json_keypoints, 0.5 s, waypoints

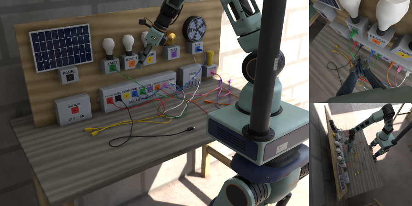R 595 108 237, 35 35 -87, 70 -71 0, 0. Base. Camera -566 803 684, 75 -50 -43, -56 -83 -3
{"arm": {"points": [553.3, 66.0, 341.6, 588.3, 115.2, 237.4, 602.3, 101.0, 237.3]}, "base": [0.0, 0.0, 0.000]}

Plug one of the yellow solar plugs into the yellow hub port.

{"arm": {"points": [565.5, 203.1, 345.9, 585.1, 260.7, 242.0, 602.6, 251.1, 241.9]}}
